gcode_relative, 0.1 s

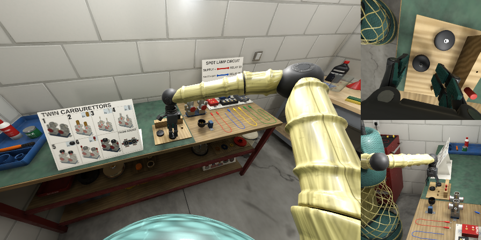R 674 84 67, 1 0 -100, 97 26 1, 66. Camera 136 4 592, 77 4 -63, 6 -100 0

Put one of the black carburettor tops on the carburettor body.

G91 G1 X0.2 Y-0.2 Z-3.5
